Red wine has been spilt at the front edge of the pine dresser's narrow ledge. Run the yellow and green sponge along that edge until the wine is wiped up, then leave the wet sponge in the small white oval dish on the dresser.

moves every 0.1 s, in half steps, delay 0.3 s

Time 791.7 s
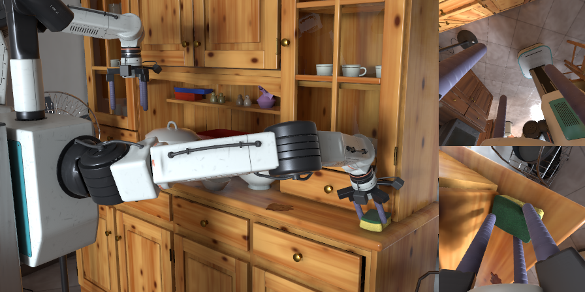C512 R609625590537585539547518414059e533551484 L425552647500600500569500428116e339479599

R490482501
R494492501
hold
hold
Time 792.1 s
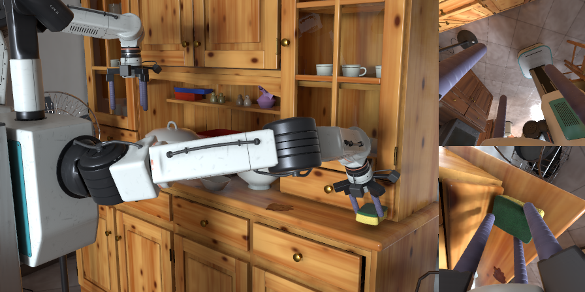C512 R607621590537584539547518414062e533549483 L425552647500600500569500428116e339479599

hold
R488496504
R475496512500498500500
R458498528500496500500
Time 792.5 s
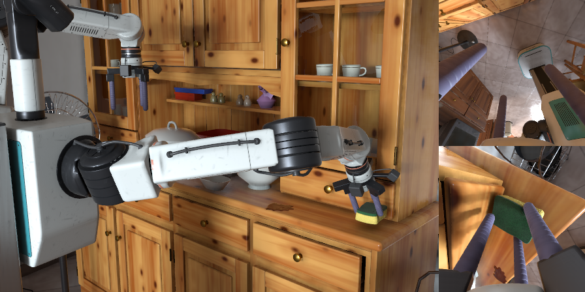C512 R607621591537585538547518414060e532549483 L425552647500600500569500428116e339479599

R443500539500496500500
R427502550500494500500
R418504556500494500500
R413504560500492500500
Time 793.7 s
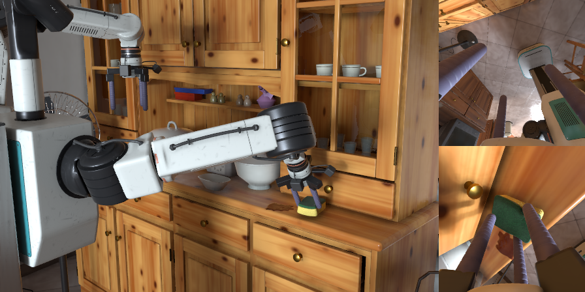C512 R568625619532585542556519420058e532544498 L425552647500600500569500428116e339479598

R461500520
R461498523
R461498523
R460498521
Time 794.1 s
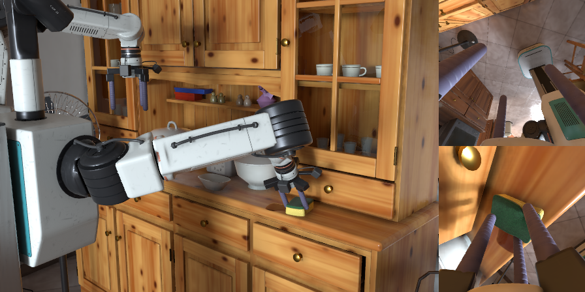C512 R558628625532584543557519420058e531544504 L425552647500600500569500428116e339479598

R460500521e495504526
R460498521e495506530
R462498521
R461498520
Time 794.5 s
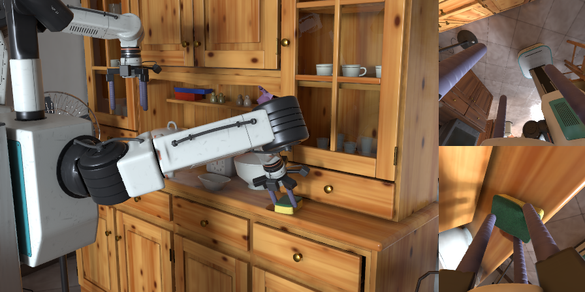C512 R549628631532584543557519420058e529542509 L425552647500600500569500428116e339479598

R461500520
R461498523
R461498523
R460498521
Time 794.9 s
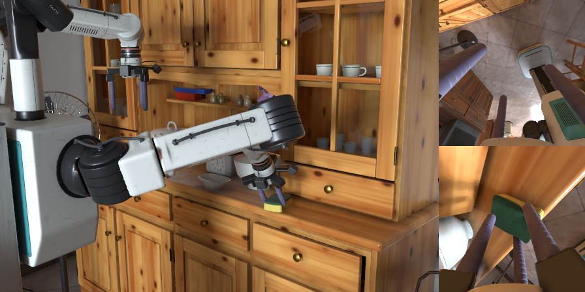C512 R541628635532585543557519420058e528542514 L425552647500600500569500428116e339479598

R461498520
R460492521
R460484524
R454468530501496498500
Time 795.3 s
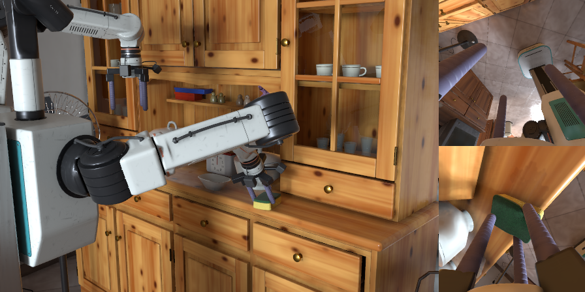C512 R533628640532585543557519420058e526541520 L425552647500600500569500428116e339479598

R452456533501490498500
R452460533499480497500
R456470531501472496500
R467482521502474497500
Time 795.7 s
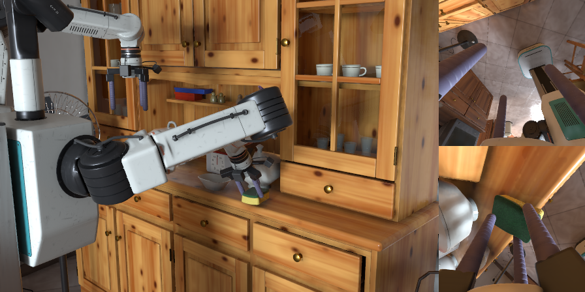C512 R523623647532584544559519421058e523539526 L425552647500600500569500428116e339479598

R481490511501484498500
R491494503500492500500
hold
hold
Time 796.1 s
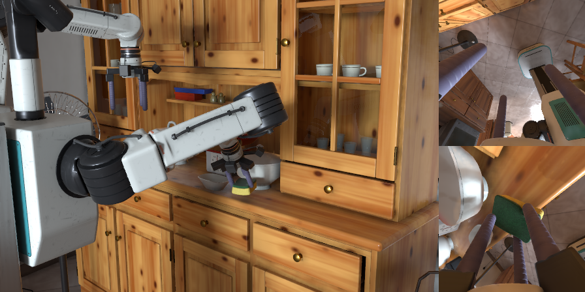C512 R515618653526583549572517433058e521537529 L425552647500600500569500428116e339479598

hold
hold
hold
R501498498
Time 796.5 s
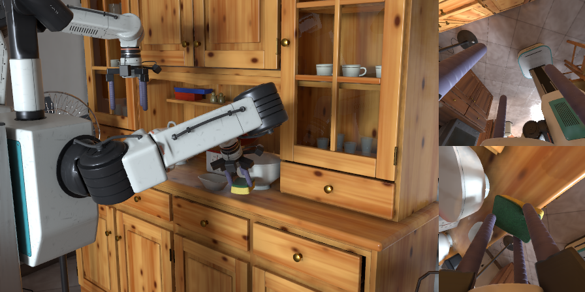C512 R514617653524584549574517434058e521537529 L425552647500600500569500428116e339479598

R502498497
hold
hold
R498498499
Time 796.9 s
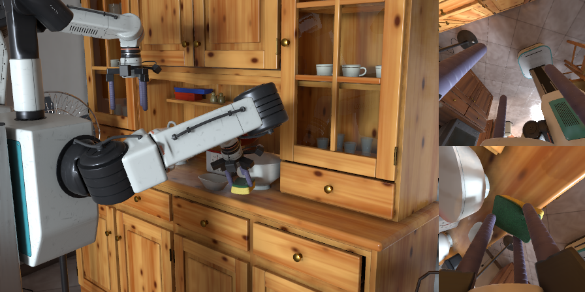C512 R515617653524584549574517434058e521537529 L425552647500600500569500428116e339479598

R497498501
R492496505501494498500
R485490509504486498500
R472484520505476496500
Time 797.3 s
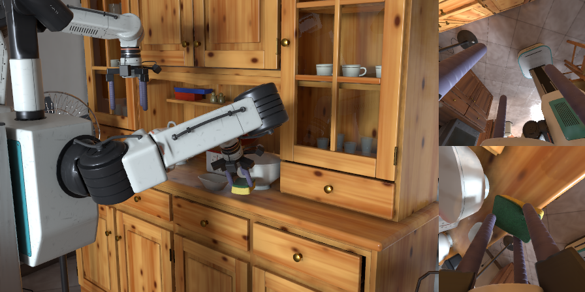C512 R515618653524584549574517434058e521537529 L425552647500600500569500428116e339479598

R460478531507464493500
R448474543510452492500
R439470549511444490500
R442472548511446490500
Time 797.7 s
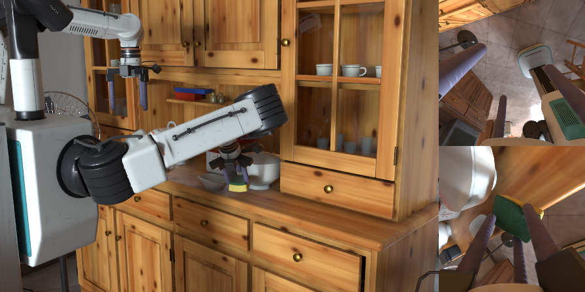C512 R510615657519582555583517446058e521538529 L425552647500600500569500428116e339479598

R451474547510450492500e492516523
R459480545509454494500
R471484545509460494500
R478492545509462494500
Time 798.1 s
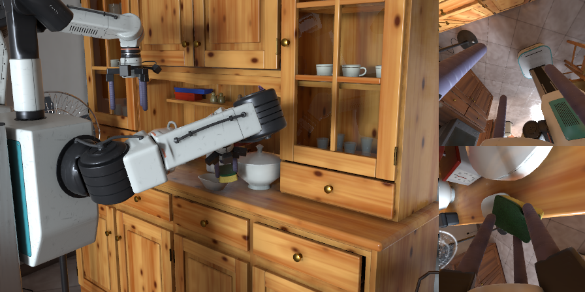C512 R498610668500576564598513484058e520540532 L425552647500600500569500428116e339479598

R480494549509464494500
R485502552508466495500
R486510551506470494500
R489524538505484496500
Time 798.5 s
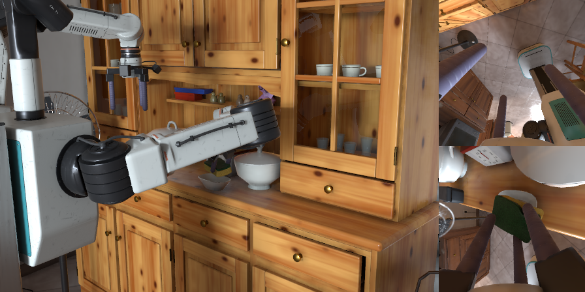C512 R492607679483573566598508516058e518546539 L425552647500600500569500428116e339479598

R490530522
R495526508
R500518500
hold
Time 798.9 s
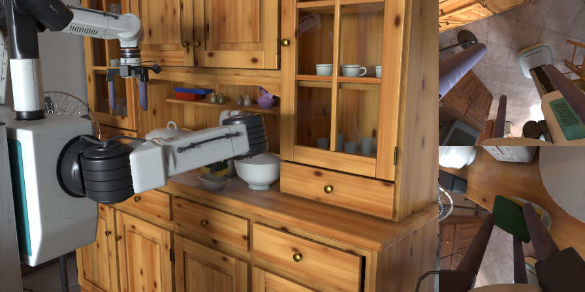C512 R489611689474572565594504533058e512556549 L425552648500600500569500428116e339479598

hold
R498498496500498500500
hold
hold
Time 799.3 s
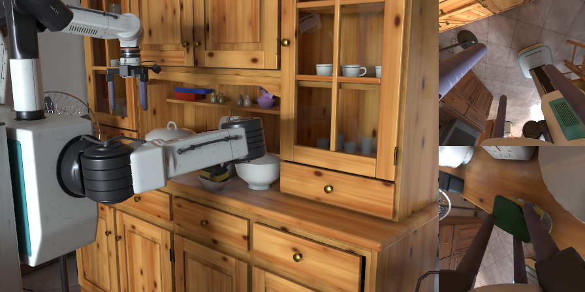C512 R489615690474571565594504533058e512559550 L425552647500600500569500428116e339479598

R498500499493502496500
R497504501486502493500
R496504502479502489500
R499506502474502485500
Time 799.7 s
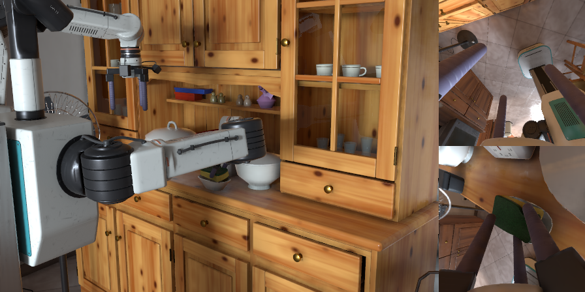C512 R489615690474572565594504533058e512559550 L425552647500600500569500428116e339479598

R498504499475502486500
R498500499480502490524
hold
hold
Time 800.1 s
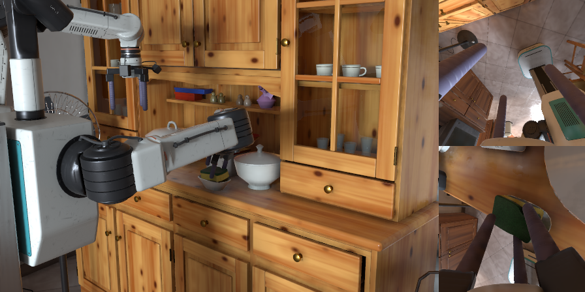C512 R489617691482584552595501532058e503554558 L425552647500600500569500428116e339479598

hold
hold
R499490494
R500478493500500500503
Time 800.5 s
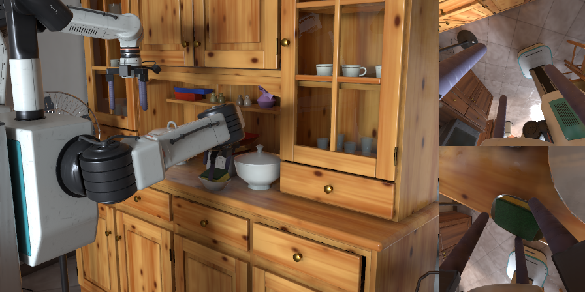C512 R489617691485587546595500531082e498552563 L425552647500600500569500428116e339479598

R503462488
R502450482500500500504
R490444472
R477444459
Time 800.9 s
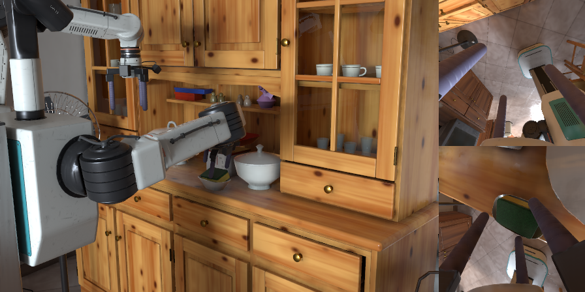C512 R489614690485587546595500531082e498551562 L425552648500600500569500428116e339479598

R463448447
R454452442
R457460446
R465468455
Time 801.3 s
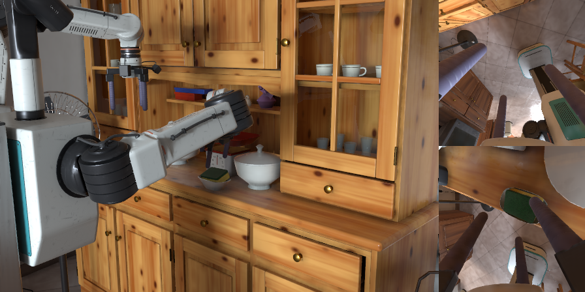C512 R486602683485587547595500531086e502543556 L425552647500600500569500428116e339479598

R475478469
R484486480
hold
hold
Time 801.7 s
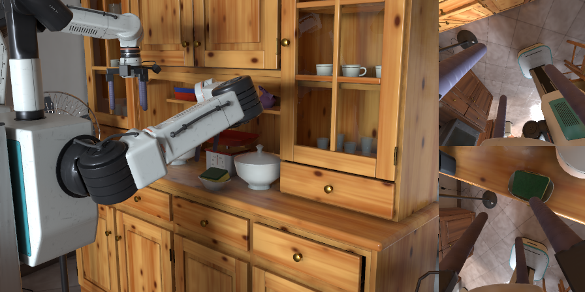C512 R477594673485587547595500531086e508534547 L425552647500600500569500428116e339479598

hold
hold
hold
hold
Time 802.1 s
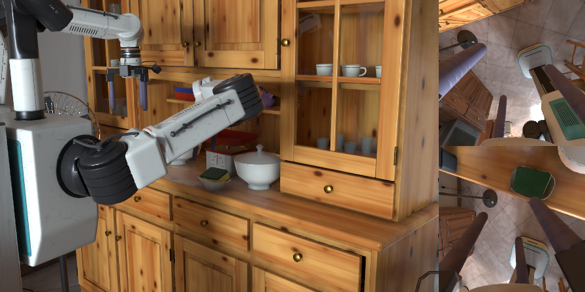C512 R476593671485587546595500531086e508533546 L425552647500600500569500428116e339479598

hold
hold
hold
hold
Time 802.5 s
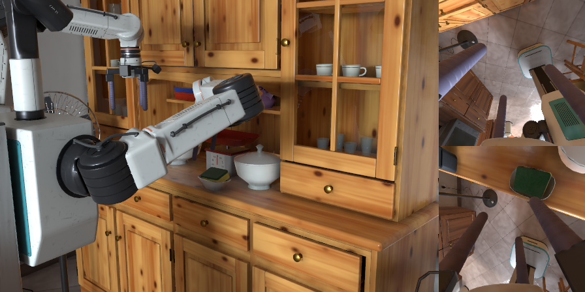C512 R476593671485587546595500531086e508533546 L425552647500600500569500428116e339479598

hold
hold
hold
hold
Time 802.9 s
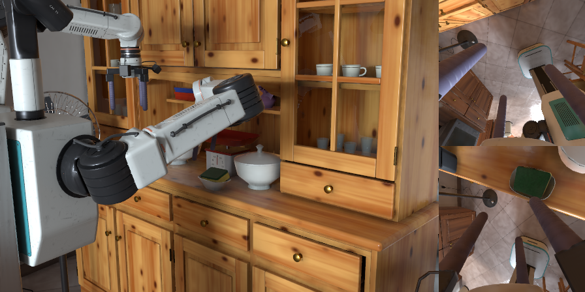C512 R476593671485587546595500531086e508533546 L425552647500600500569500428116e339479598

hold
hold
hold
hold
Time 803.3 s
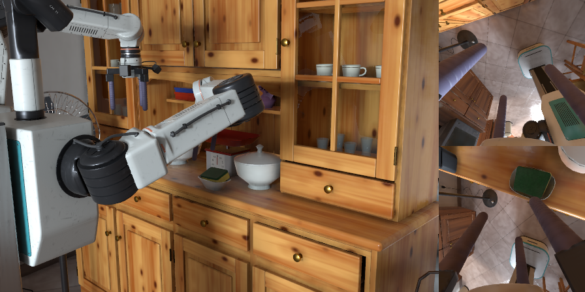C512 R476593671485587546595500531086e508533546 L425552647500600500569500428116e339479598

done
